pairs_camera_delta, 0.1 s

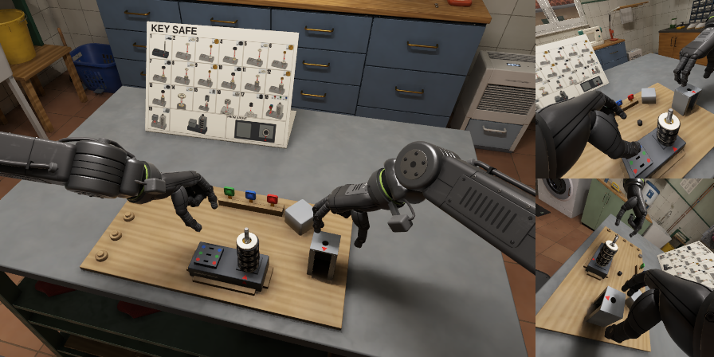R 125 97 643, -4 78 63, -86 -34 37, 60, tips 13 3 104, 20 76 105, 5 76 105, -8 34 55, -18 33 50. L -110 63 641, 44 77 46, -39 62 -68, 28, tips 12 -12 104, 12 -68 106, 5 -36 61, -8 -34 53, -18 -33 48. Base. Camera 638, -1 -73 -69

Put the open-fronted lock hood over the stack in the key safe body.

R: position x=-18 y=+1 z=+5 rotation rx=+4.2 ry=-7.4 rz=-9.7 grip=+1 thumb thumb_x=+0 thumb_y=-1 thumb_z=+0 index index_x=+0 index_y=+0 index_z=+0 middle middle_x=+0 middle_y=+0 middle_z=+0 ring ring_x=+0 ring_y=-1 ring_z=+0 little little_x=-1 little_y=+0 little_z=-1 | L: position x=-76 y=-21 z=+26 rotation rx=-0.2 ry=+7.6 rz=+5.1 grip=+1 thumb thumb_x=+0 thumb_y=+0 thumb_z=+0 index index_x=+0 index_y=+0 index_z=+0 middle middle_x=+0 middle_y=+0 middle_z=+1 ring ring_x=+0 ring_y=+0 ring_z=+1 little little_x=+0 little_y=+0 little_z=+1 | base forward=+0 left=+0 turn_left=+0.0
